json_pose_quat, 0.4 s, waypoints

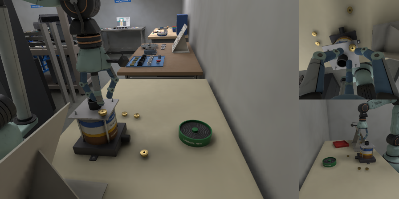R 334 16 206, 0 1 -100, -73 -68 -1, 33, tips 0 -25 146, 21 12 146, -21 13 147. Base. Camera 500 -430 431, -4 88 -47, 100 2 -5
{"arm": {"position": [0.334, 0.016, 0.206], "rotation": [0.005, -0.918, 0.397, 0.004], "gripper": 0.033, "thumb": [0.000, -0.025, 0.146], "index": [0.021, 0.012, 0.146], "middle": [-0.021, 0.013, 0.147]}, "base": [0.000, 0.000, 0.000]}

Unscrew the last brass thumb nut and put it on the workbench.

{"arm": {"position": [0.333, 0.005, 0.196], "rotation": [-0.002, -0.868, 0.496, 0.003], "middle": [-0.021, 0.013, 0.146]}}
